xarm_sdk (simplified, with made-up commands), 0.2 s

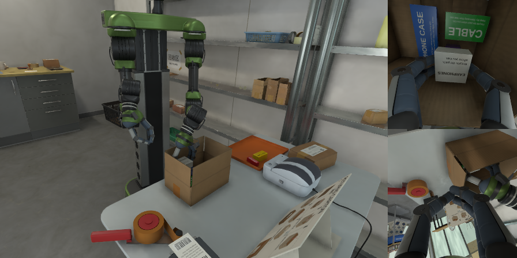R 509 -273 257, 45 38 -81, -20 92 33, 0, tips 0 -4 144, 12 3 146, -12 6 146. L 547 -118 128, 0 0 -100, 19 -98 0, 55, tips 0 36 145, 12 -37 146, -12 -37 146. Base. Camera 1298 -577 666, -76 52 -39, 55 84 4
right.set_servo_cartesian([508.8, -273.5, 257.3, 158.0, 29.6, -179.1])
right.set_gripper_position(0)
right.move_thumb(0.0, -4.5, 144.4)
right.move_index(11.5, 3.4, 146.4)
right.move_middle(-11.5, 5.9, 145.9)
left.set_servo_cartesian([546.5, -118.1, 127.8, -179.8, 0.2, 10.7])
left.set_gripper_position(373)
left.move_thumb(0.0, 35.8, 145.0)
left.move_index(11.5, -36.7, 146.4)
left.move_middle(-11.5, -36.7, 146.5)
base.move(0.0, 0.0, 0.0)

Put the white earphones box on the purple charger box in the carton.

right.set_servo_cartesian([508.9, -273.6, 257.1, 158.0, 29.6, -179.0])
right.move_thumb(0.0, -3.3, 144.1)
right.move_index(11.5, 2.2, 145.5)
right.move_middle(-11.5, 5.8, 145.9)
left.set_servo_cartesian([546.1, -117.8, 81.2, -180.0, 0.1, 10.7])
left.set_gripper_position(273)
left.move_thumb(0.0, 27.5, 143.8)
left.move_index(11.5, -28.7, 145.3)
left.move_middle(-11.5, -28.8, 145.5)
base.move(0.0, 0.1, 0.0)
